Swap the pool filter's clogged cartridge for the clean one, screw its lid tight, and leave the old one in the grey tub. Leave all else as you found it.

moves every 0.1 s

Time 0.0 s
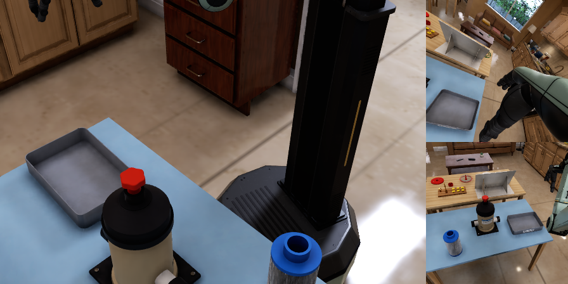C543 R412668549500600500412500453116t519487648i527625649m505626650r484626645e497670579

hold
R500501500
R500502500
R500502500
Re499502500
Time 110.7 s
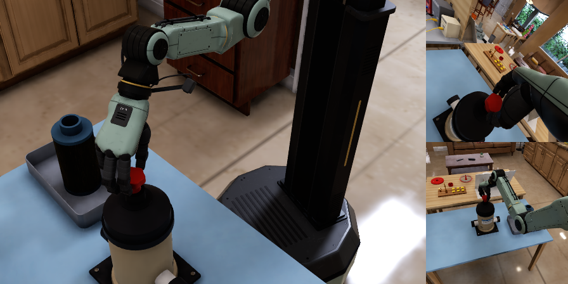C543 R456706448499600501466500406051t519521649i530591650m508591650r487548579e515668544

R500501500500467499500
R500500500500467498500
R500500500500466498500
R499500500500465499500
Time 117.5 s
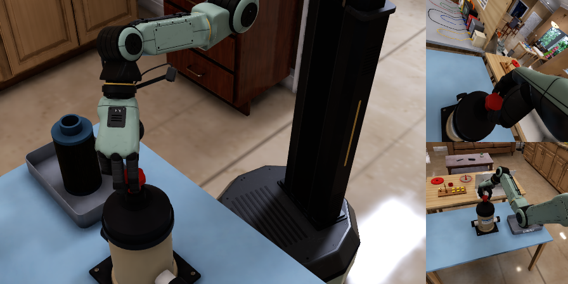C543 R456706448500600500488500401040t519526649i531585650m508584650r487549573e508664542

R501500499500534500500t505532491i498483496m499485495r500501497
R501500499500533500500t504526493i498486497m500488496r500501497
R501500499500532501500t504522495i498488497m500490497r500501497
R501500499500532501500t504520496i498489498m500492498r500501497
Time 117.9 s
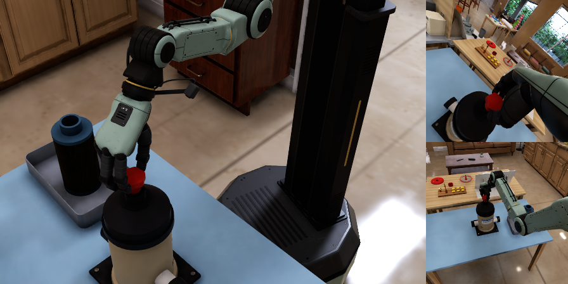C543 R456706448501600500442500419040t519525649i531585650m508584650r487550569e517669544

R501500498501533501500t503518496i498490498r500501498
R501500498501533501500r500502499
R501500498500533501500t504522495i498489497m500491497
R500500498500534500500t505526494i498487497m500489497
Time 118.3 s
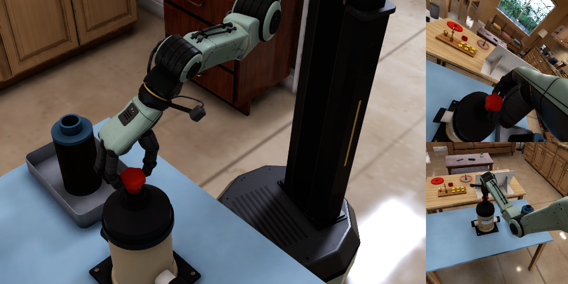C543 R456706448500600499409500458041t518525648i531585650m508584650r487552568e522668540

R500500498501535500500t505529493i498486497m500488496
R500500498501536500500t505532491i498485496m500487495
R500500498501536500500
R500500497501535501500t506530492m500488496
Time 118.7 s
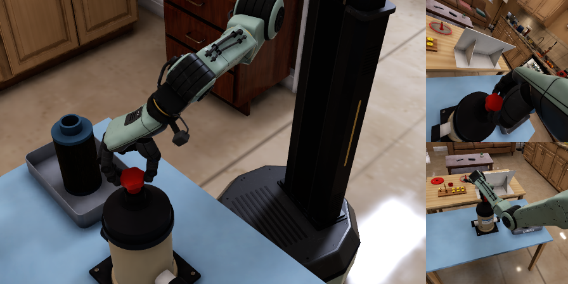C543 R456707448500600499401500511040t517525648i531584650m508583649r487552568e522661529

R500499497501534501500t504523495i499489497m500491497
R500499498501531500500t502508499i500496499m500497499
R499500497501526500500t501500500i500501500m500499500
R499499498501516500500t501499500m500501500
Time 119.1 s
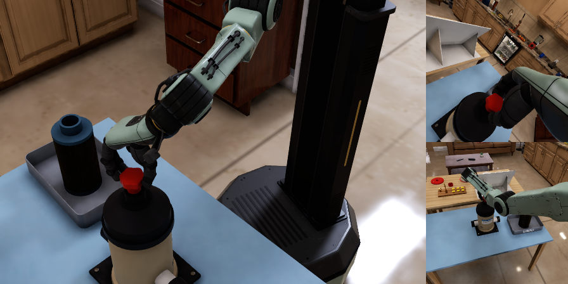C543 R456706448500600500414500551043t516523648i531585650m507585650r487552568e519647516

R500499499500504500500t502499500i499501500
R500500499500490500500i500501500
R500500499500480500500t502498500i500503500m500502500
R500500500500475500500t501496500i500504500m500503499
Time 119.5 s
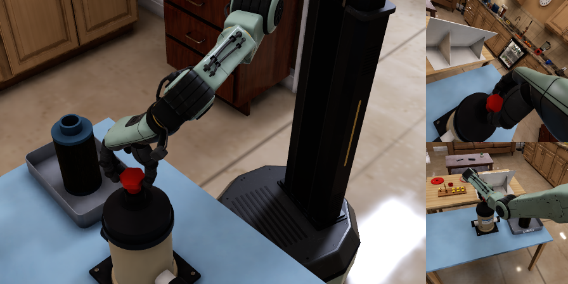C543 R456706447500600500406500535047t518522649i531588650m507587650r487552568e520651519

R500500501500469500500m500504499
R500500501500465500500t500499500i500502500m500503500r500499501
R500501501500464500500t501501500r500498505
R500501501500465500500t501502500m501501501r500497508
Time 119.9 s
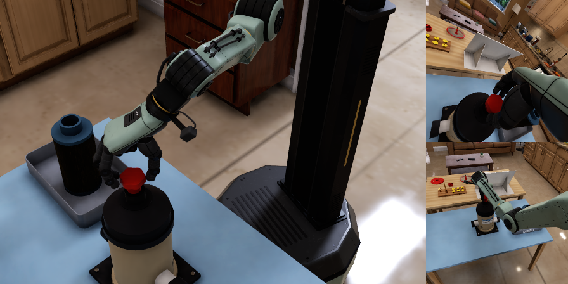C543 R456706448500600501402500482052t518520648i531590650m507591650r487550571e522663532

R500500501500465499500t501502500m501500500r500497508
R500500500499466499500t501501500r500499506
R499501500499467500500r500500504
R499501500499468500500
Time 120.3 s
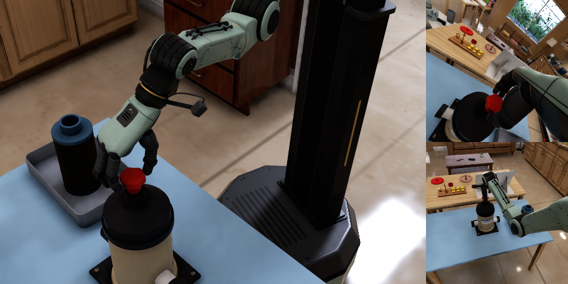C543 R456706448499600501424500435051t519521649i531590650m508591650r487549578e521669541

R500500500500468499500
R500500500500468499500
R499500500499468499500
R499501500500468498500r500500501
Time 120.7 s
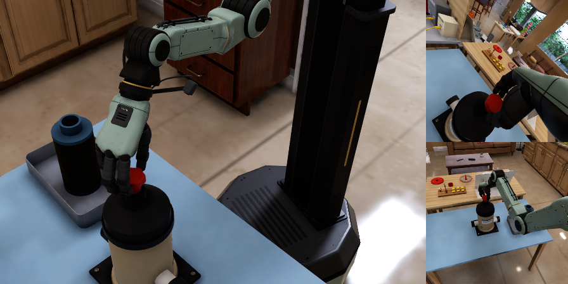C543 R456706448499600501464500407051t519521649i531590650m508591650r487549579e516668544

R500500500500467498500
R500500500500467499500
R500500501500466499500
R499500500500465498500
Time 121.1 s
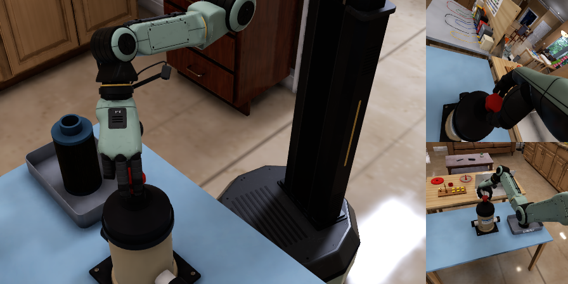C543 R456706448499600500515501401051t519521648i531590650m508591650r487549580e506662541

R499500500500465498500t500502500i500498500m500498500
R500499500500469499500t500505500i500495500m500495500
R500499500500475499500
R501499501500486499500t500504500i500495500m500495500
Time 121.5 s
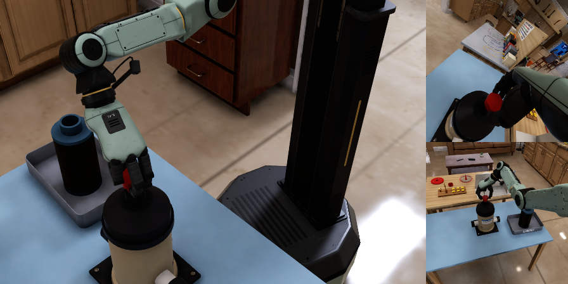C543 R456706447499600500555500416045t520524649i531587650m508586650r487549580e496649533

R500499501500498499500t500501500i500499500m499500500
R500500500501512499500t501515497i499492498m500494498r500500498
R500500500501523500500t502530492i498486496m500488495r500500496
R501500501500529500500t504538488i498481495m500484494
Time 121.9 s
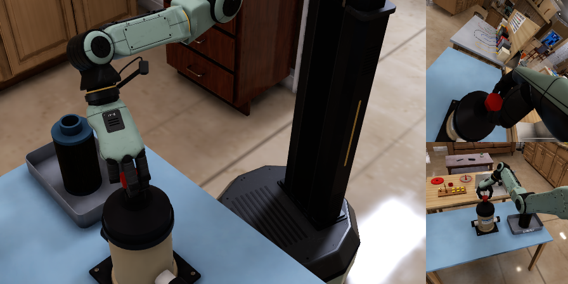C543 R456707448500600501534501406041t518526648i531586650m508585649r487549577e498653535

R501500500499533500500r500500496
R501499500500534501500t506537488i498480495m499483494r500500497
R501499499500534501500r500500497
R501500499500534500500t506536489r500500497
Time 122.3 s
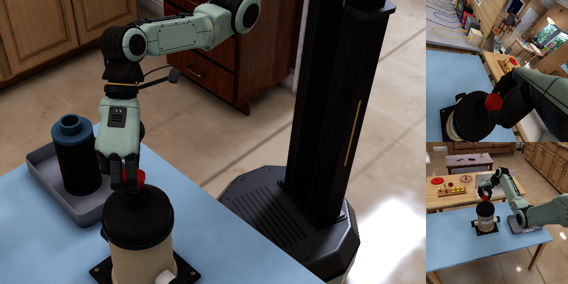C543 R456707448501600500483501401040t518526648i532585650m508584649r487549573e509665542

R501500499500533501500t506535489i497482495m500485495r500501497
R501500499500533501500t506533491i497483496m500486496r500501497
R501499499500533501500t506531491i497484496m500487496r500501497
R501500498500532501500t506530492r500501497
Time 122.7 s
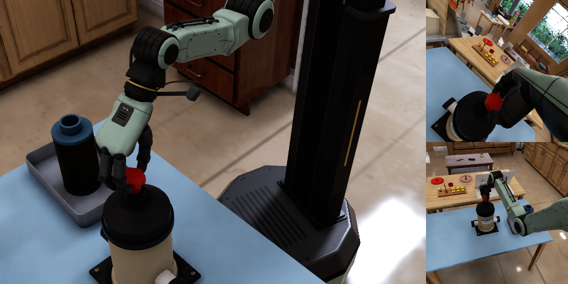C543 R456707448500600500437500422040t518526648i531585650m508584649r487550569e518669544

R501500498500532501500t505528492i498485496m500488496
R500500498500533501500t505528493i498486497r500501498
R500500497501534500500t505527493m500489497
R500500497501535500500
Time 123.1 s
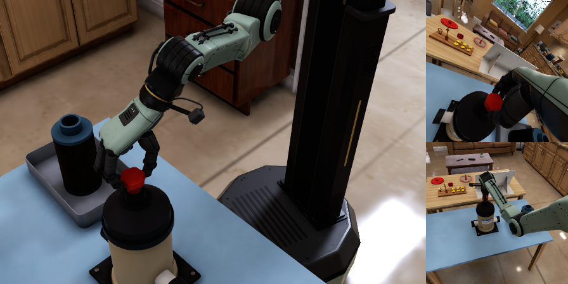C543 R456707448501600500407501463040t518526648i531585650m508584649r487551567e522668539

R500500497500535501500
R500500497501535501500t506527493
R500500497501535500500
R499500497501535500500
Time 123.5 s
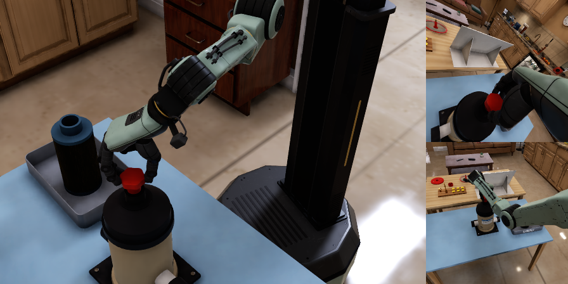C543 R457707448500600500401501516040t518526648i531585650m508584649r487551567e522660528

R499500497501533500500t504516497i499492498m500494498
R499500497501530500500t500501500i500499500m500499500
R499500497501522500500t501500500i500501500m500501500
R499500498500511500500t501500500
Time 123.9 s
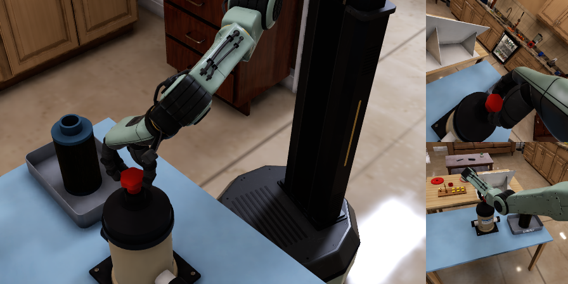C543 R456707448500600500415500552044t516523648i531586650m508586650r487551567e518646515

R500499499500504500500t502500500i500502500m500501500
Rt502500500
Rt502496500i500505500m500504500
Rt502497500i500503500m501505500r500498505
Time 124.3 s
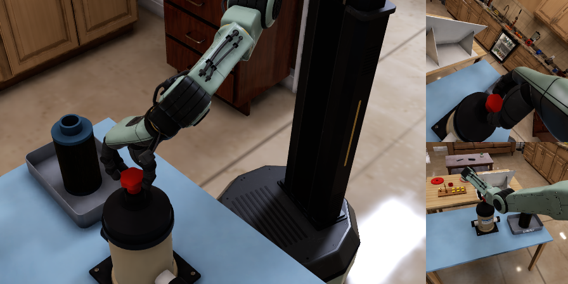C543 R456706448500600500416500554049t518521648i531589650m508588650r487551567e518645514

Rt502498500r500497508
R500500500500495500500t501501500m500501500r500497508
R500500500500485500500i499500500r500499507
R500500501500477500500r500500505
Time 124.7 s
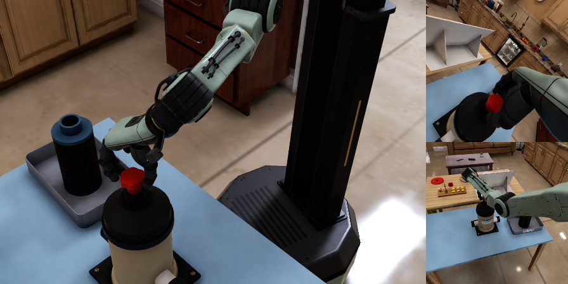C543 R456706447500600500408500540051t519521648i531590650m508591650r487548577e519649517

R500500501500472500500
R500501501500467500500
R500501501500464500500r500500501
R500500501500464500500
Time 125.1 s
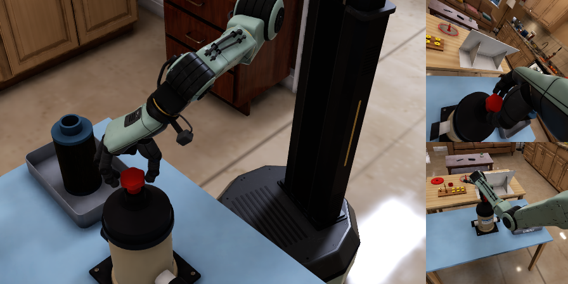C543 R456706448500600501401500490051t519521648i530590650m508591650r487548579e522662530

R500500500499465500500
R499501500499466500500
R500501500499467499500
R500500500499468499500
